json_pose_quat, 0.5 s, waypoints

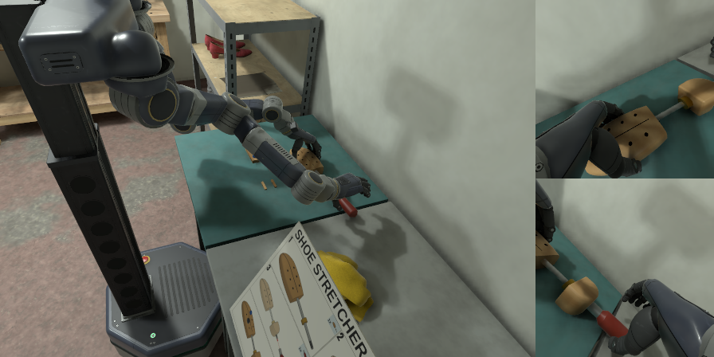R 605 -261 857, 42 4 -90, 87 24 42, 67, tips 15 5 124, 21 83 125, 4 91 125, -13 90 122, -27 86 109. L 580 -13 824, 1 -26 -97, -100 -4 0, 76, tips 15 -3 124, 21 -94 126, 4 -94 125, -12 -93 121, -28 -93 108. Base. Camera 89 -847 1556, 29 70 -65, 94 -35 4
{"right": {"position": [0.605, -0.261, 0.857], "rotation": [0.159, 0.597, 0.772, 0.149], "gripper": 0.067, "thumb": [0.015, 0.005, 0.124], "index": [0.021, 0.083, 0.125], "middle": [0.004, 0.091, 0.125], "ring": [-0.013, 0.090, 0.122], "little": [-0.027, 0.086, 0.109]}, "left": {"position": [0.580, -0.013, 0.824], "rotation": [0.088, 0.716, -0.686, 0.095], "gripper": 0.076, "thumb": [0.015, -0.003, 0.124], "index": [0.021, -0.094, 0.126], "middle": [0.004, -0.094, 0.125], "ring": [-0.012, -0.093, 0.121], "little": [-0.028, -0.093, 0.108]}, "base": [0.000, 0.000, 0.000]}

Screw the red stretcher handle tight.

{"right": {"position": [0.605, -0.261, 0.843], "rotation": [0.158, 0.597, 0.773, 0.148], "gripper": 0.049, "thumb": [0.015, 0.015, 0.124], "index": [0.021, 0.074, 0.125], "middle": [0.004, 0.081, 0.125], "ring": [-0.012, 0.081, 0.122], "little": [-0.028, 0.078, 0.109]}, "left": {"position": [0.580, -0.014, 0.825], "rotation": [0.091, 0.711, -0.691, 0.094], "gripper": 0.061, "thumb": [0.019, -0.050, 0.115], "index": [0.020, -0.066, 0.125], "middle": [0.005, -0.082, 0.124], "ring": [-0.012, -0.087, 0.122], "little": [-0.028, -0.090, 0.109]}}
